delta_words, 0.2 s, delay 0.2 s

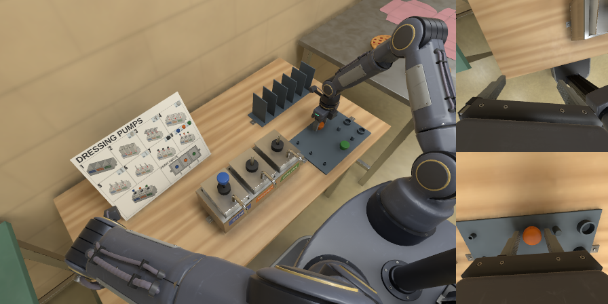R 362 885 718, 0 100 0, 76 0 65, 51. L -206 602 90, 0 100 0, 94 0 34, 110. Base. Camera 906, -4 83 55, 100 5 0

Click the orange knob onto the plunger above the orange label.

R left 1 down 1 tipaway 0 close 26 L right 0 B500500500
